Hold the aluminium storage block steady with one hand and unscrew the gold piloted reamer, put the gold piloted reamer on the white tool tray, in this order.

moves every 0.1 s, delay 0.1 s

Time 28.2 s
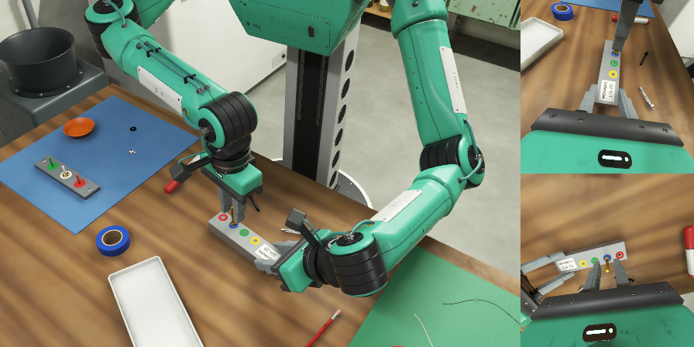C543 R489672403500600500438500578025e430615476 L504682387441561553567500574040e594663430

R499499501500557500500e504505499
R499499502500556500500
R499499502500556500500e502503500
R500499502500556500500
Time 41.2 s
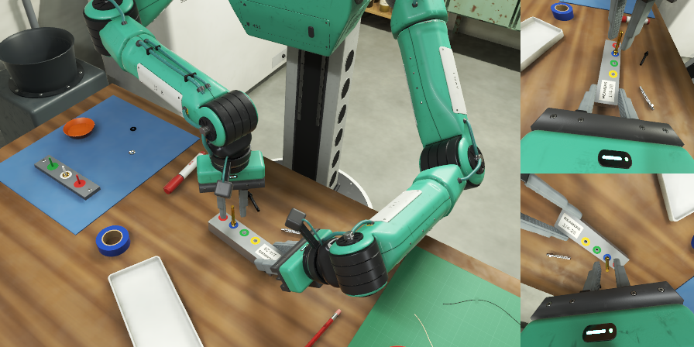C543 R489672403500600500400500496025e429614476 L504682387441561553567500574040e594663430

R499499502500557500500
R500499502500557500500
R499500502500556500500e502502499
R500499501500556500500
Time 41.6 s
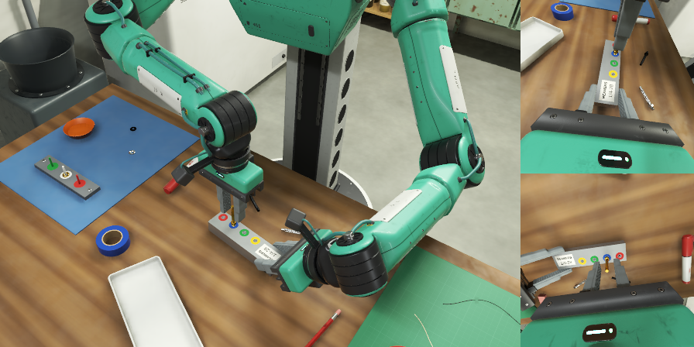C543 R489672403500600500431500572025e430615476 L504682387441561553567500574040e594663430

R500498501500555500500
R500498501500556500500
R500499502500557500500e503503499
R499500502500556500500
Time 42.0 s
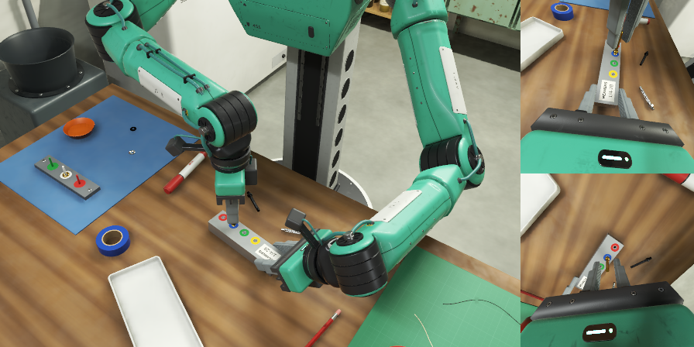C543 R489672403500600500506500600025e430617476 L504682387441561553567500574040e594663430

R499499501500556500500
R500499502500556500500
R500499502500556500500
R500499502500556500500e503503499
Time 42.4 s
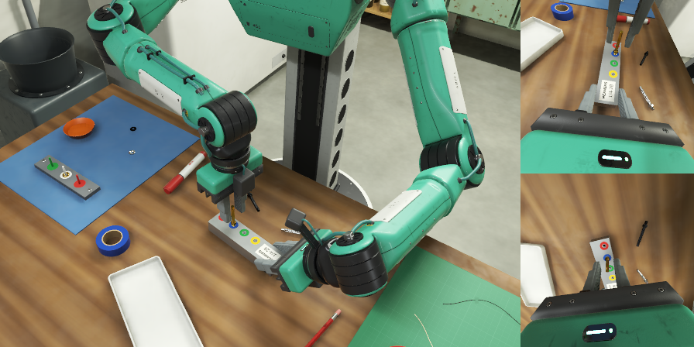C543 R489672403500600500577500563025e430619476 L504682387441561553567500574040e594663430

R499499501500557500500
R499499501500556500500
R500500502500556500500
R500499502500556500500e504505499
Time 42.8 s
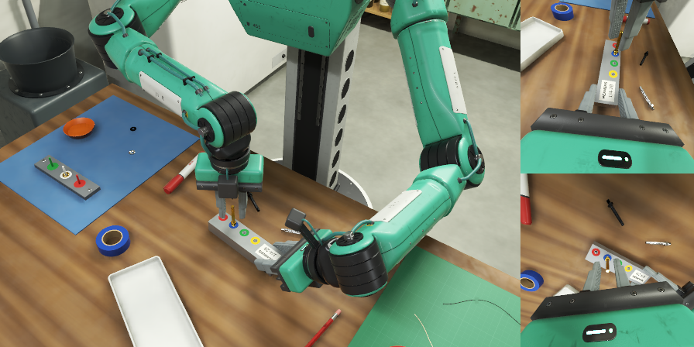C543 R489672403500600500599500485025e430621476 L504682387441561553567500574040e594663430

R500499501500556500500
R499499501500557500500
R500499502500556500500
R500499502499556501500e503506500
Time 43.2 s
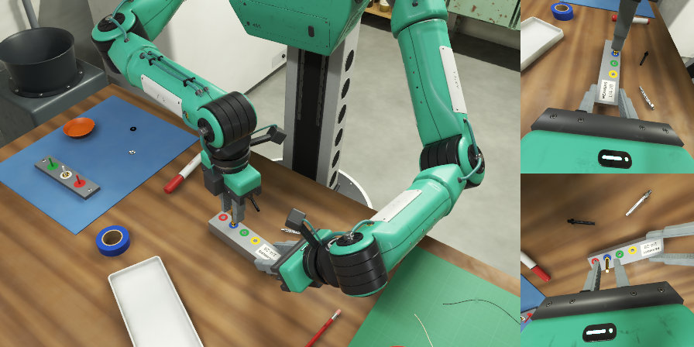C543 R489672403500600501556500417025e431624476 L504682387441561553567500574040e594663430

R500499502499556500500
R499498501500556500500
R499499501500557500500e505507500
R500499501500553500475
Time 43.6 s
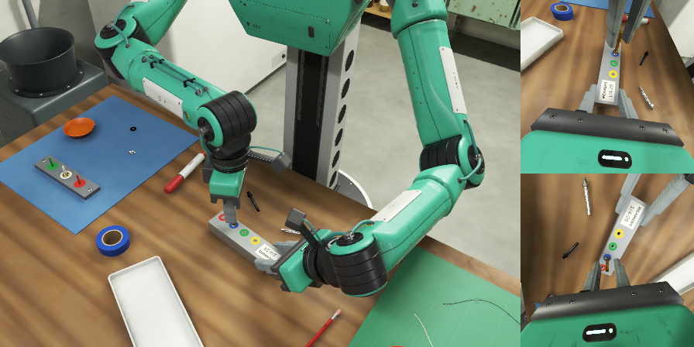C543 R489672403500600500476500403025e432627477 L504682387441561553567500574040e594663430

R500499502500534500500
R500499502500514500500
hold
hold
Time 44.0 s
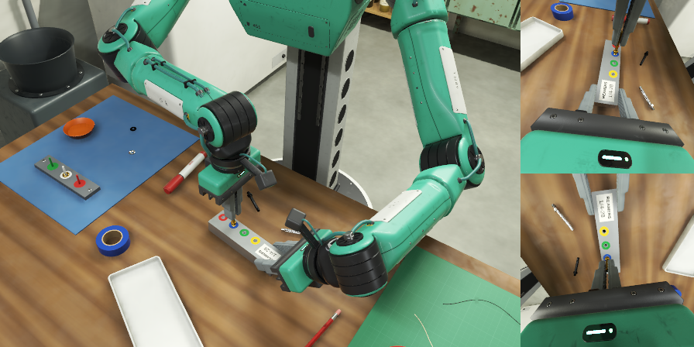C543 R489672403500600500438500421005e433629477 L504682387441561553567500574040e594663430

R500499501500477500500
R500499501500454500500e500491498
R500499502500444500500
R500499502500443500500
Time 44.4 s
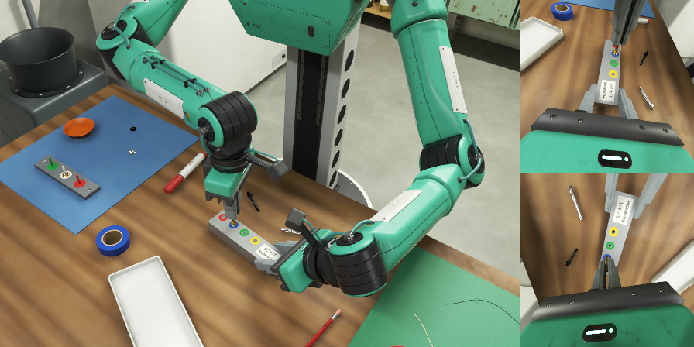C543 R489672403500600500477500403005e433628477 L504682387441561553567500574040e594663430

R500499502500443500500e499491498
R499499501500444500500
R499499501500443500500
R499499501500443500500
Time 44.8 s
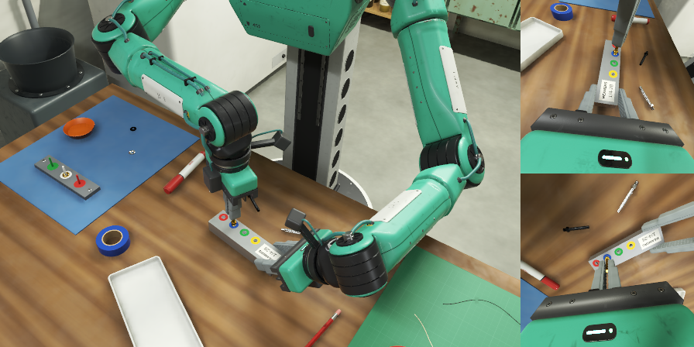C543 R489672403500600500557500418005e431624477 L504682387442561553567500574040e594663430

R499499501500443500500e500491498
R499499501500444500500
R499499501500444500500
R500499502500443500500
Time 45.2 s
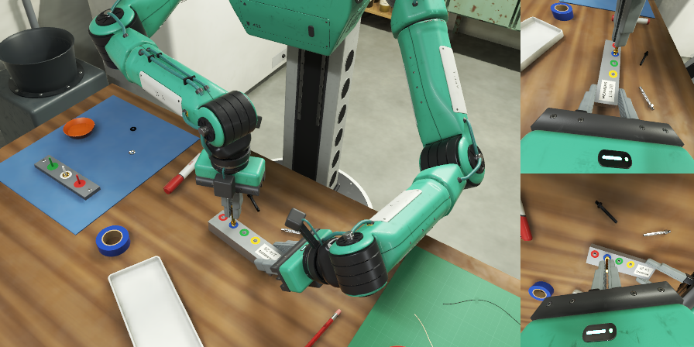C543 R489672403500600500599500487005e431621476 L504682387441561553567500574040e594663430

R500499502500444500500e501493498
R500499501500444500500
R500499501500444500500
R499499501500443500500
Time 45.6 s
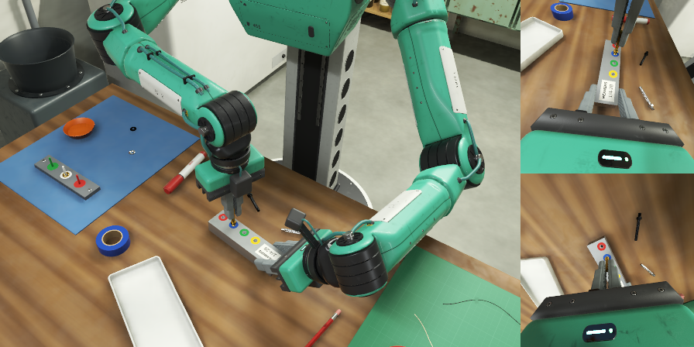C543 R489672403500600500577500564005e430619476 L504682387441561553567500574040e594663430

R499499501500443500500e501493499
R499499501500443500500
R500499502499443500500
R500498502499446500500
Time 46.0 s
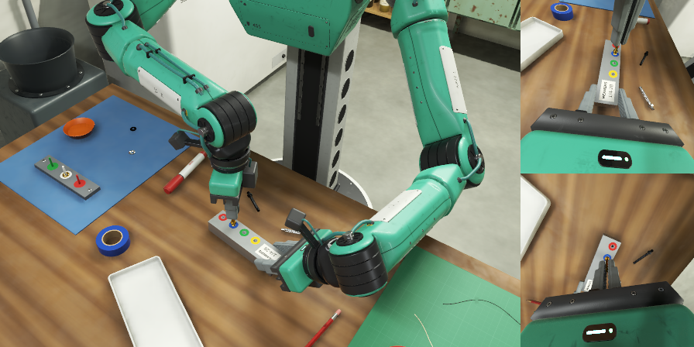C543 R489672403500600501503499600005e430616476 L504682387441561553567500574040e594663430

R499496501500462500500
R500495501500480500500
R500496501
hold
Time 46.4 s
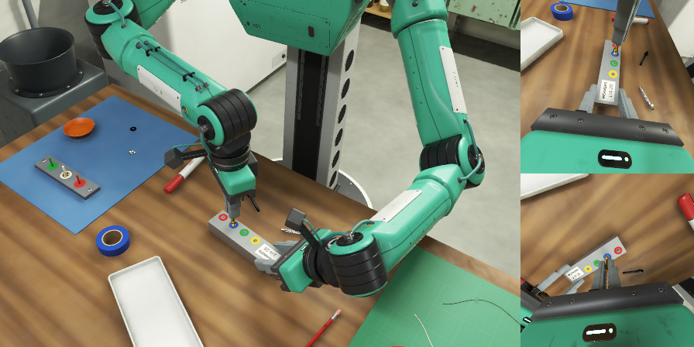C543 R489671403500600500457500590005e430616476 L504682387441561553567500574040e594663430

R499499502500500500500
hold
R499498501499499501506e501495499 L500499501499500500506
R497493498495495503500
R494486494491490506500 L500499501500500500530
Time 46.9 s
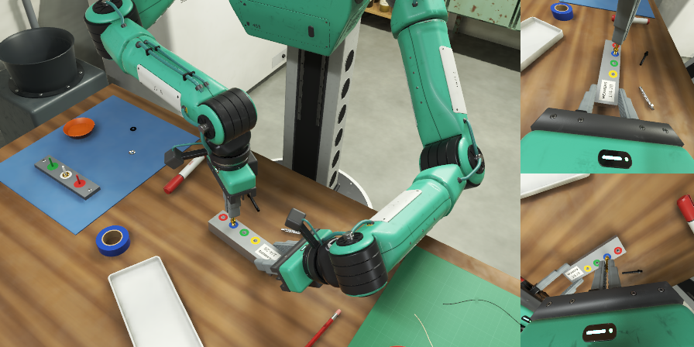C543 R489671403500600500456500590005e430615476 L504682387441561553567500574040e594663430

R490482489490487507500
R486482485490487507500 L500497501499500500529
R483484483489488507500 L501492499499496499500
R481486481489488507500 L503484496499491499500
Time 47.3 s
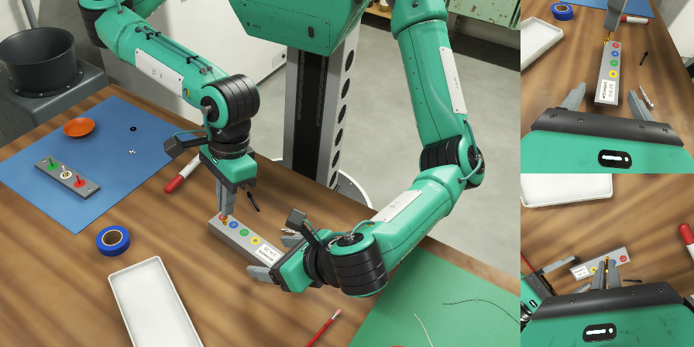C543 R485665398492599486441507581005e427609476 L504682387441561553567500574090e594663430

R481489480489487507500 L508470491499488499500
R481492479489487508500 L513456486499487499500
R480494479489487508500 L516449483499487499500e511484493
R481495479489487507500 L516452484499489499500
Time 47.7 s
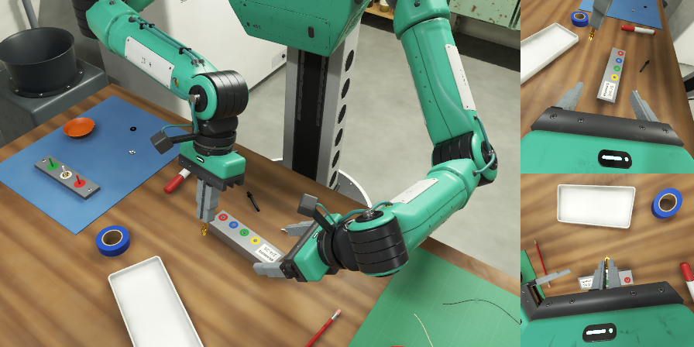C543 R477660389486594468426512567006e424606478 L507670383435563542554500584090e600660429

R481497478489487507500 L513462488500492499500
R481499479489488507500 L508476493500495500500
R481500479489488507500 L503489497500497500500
R482502479489487507500e492503505
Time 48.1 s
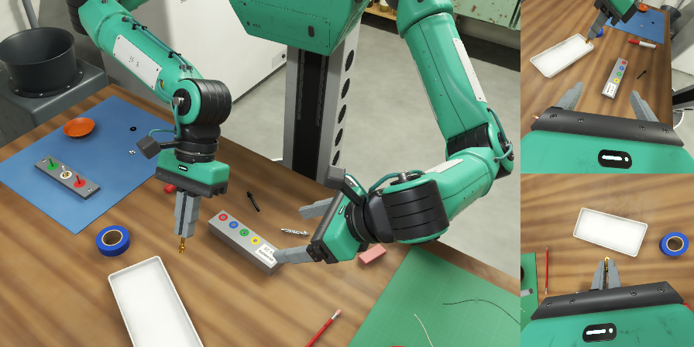C543 R469660379484586451414513550006e420605479 L513655377431564533543500590090e604654427

R483504479489487507500 L500499501
R484505479488487507500
R486508480489487507500
R487511481489487507500
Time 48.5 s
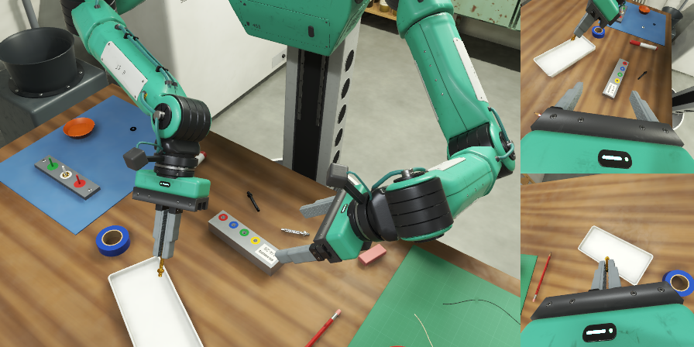C543 R462661369487575435405510530006e417607481 L513654376430564533542500591090e604654427

R489514482489488507500
R492516484489488507500
R495515489491490506500
R498511494493493504500
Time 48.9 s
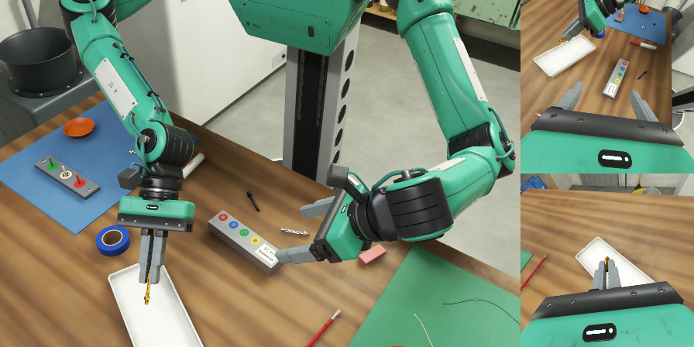C543 R458668361493563422401503511006e415613482 L513654376430564533542500591090e604654427

R500508498496496502500
R500505501
R500502502
hold
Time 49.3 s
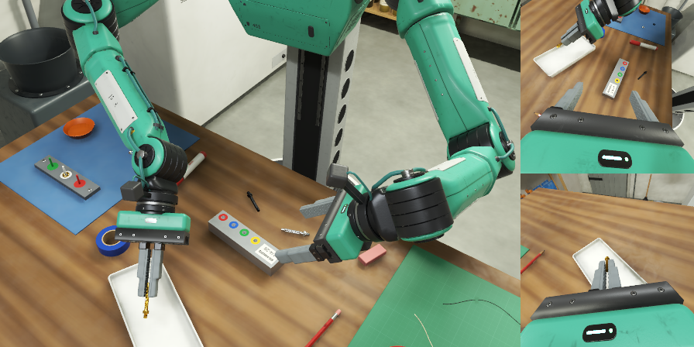C543 R458672359496557418400499504006e415617483 L513654376430564533542500591090e604654427

hold
R501506502
R502513501
R501517501
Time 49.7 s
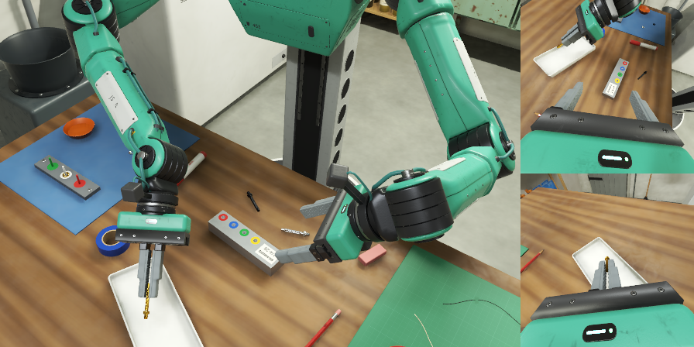C543 R458673359496557418400500504006e415618483 L513654376430564533542500591090e604654427

R500515501
R499512504
R500508506
R500506506
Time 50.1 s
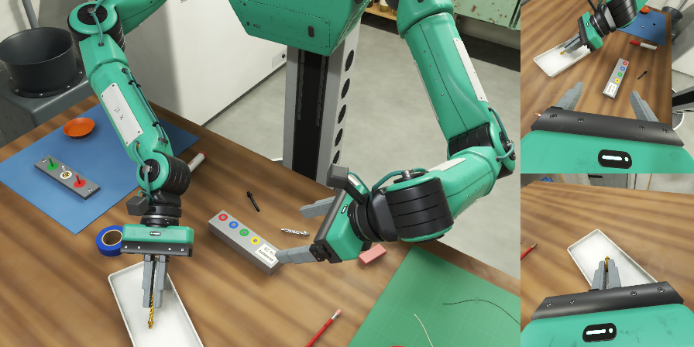C543 R458680359496557418400500504006e417622483 L513654376431564533542500591090e604654427

R500507505
hold
hold
hold
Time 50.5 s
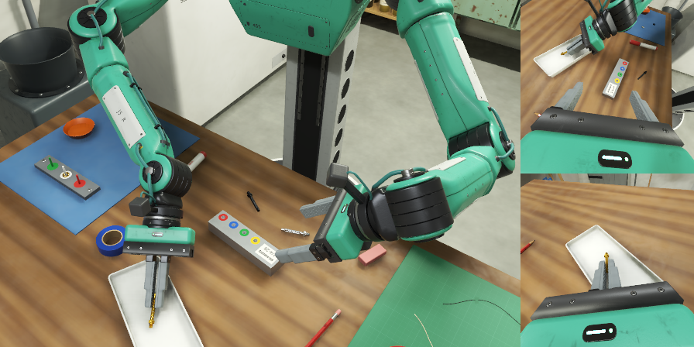C543 R458682360496557418400500504006e416624484 L513654376430564533542500591090e604654427

hold
R499500501501500500513
hold
hold
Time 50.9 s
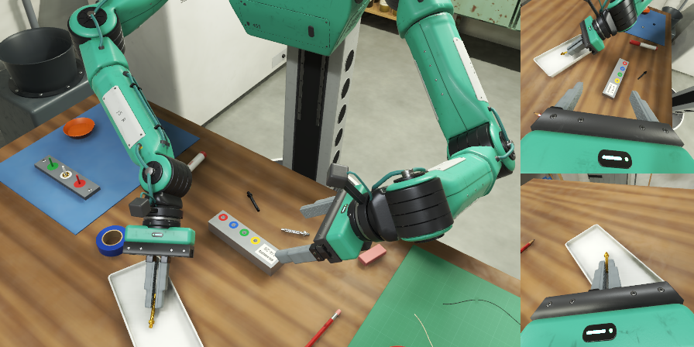C543 R458682360496558418400500504013e416624484 L513654376430564533542500591090e604654427

hold
R500493504499499500506 L500498502
R500484506
R500472511500500500536
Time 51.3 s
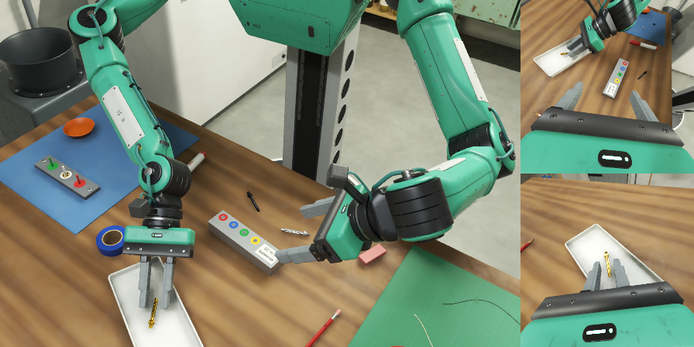C543 R458682360497558418400500504025e416623484 L513654376430564533542500591090e604654427

R501462518
R501458525
R502457530
R502463530
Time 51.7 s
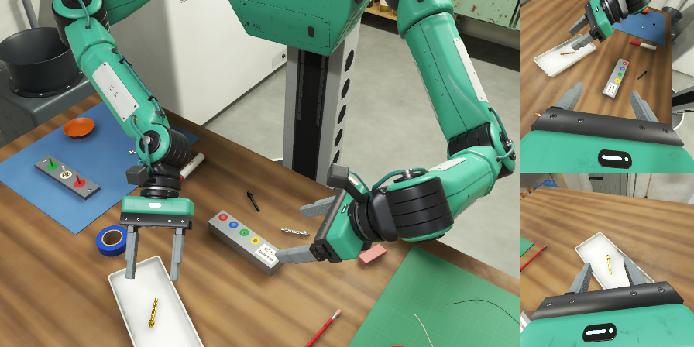C543 R459668367497557418400499504061e408615487 L513654376430564533542500591090e604654427

R501471526
R501481518
R501491509
R500498503
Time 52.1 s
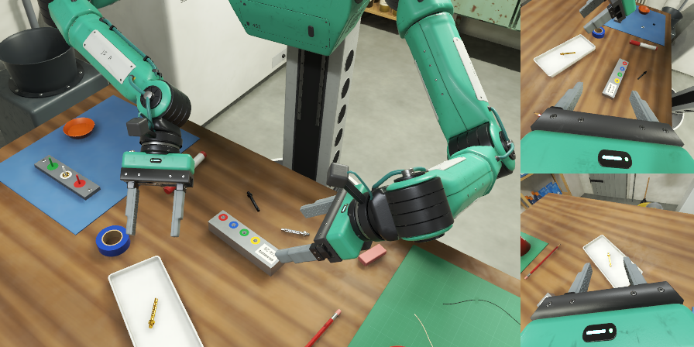C543 R459655377497557418400499504061e401607492 L513654377430564533542500591090e604654427

hold
hold
hold
hold
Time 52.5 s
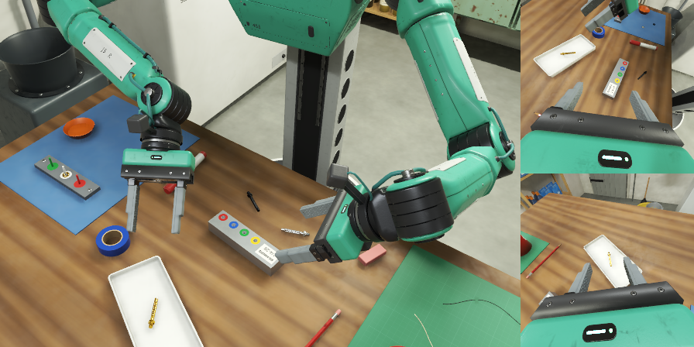C543 R459655378497558418400499504061e401607493 L513654376431564533542500591090e604654427

hold
hold
hold
hold
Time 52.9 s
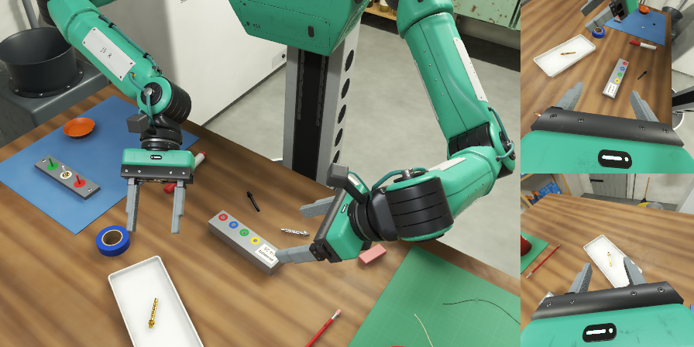C543 R459655378497558418400499504061e401607493 L513654376431564533542500591090e604654427

hold
hold
hold
hold
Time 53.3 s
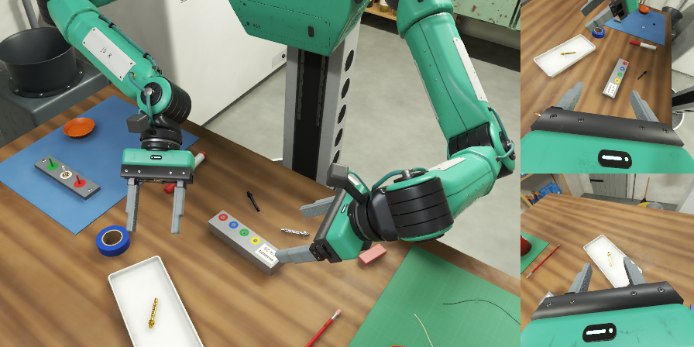C543 R459655378497558418400499504061e401607493 L513654376431564533542500591090e604654427

done
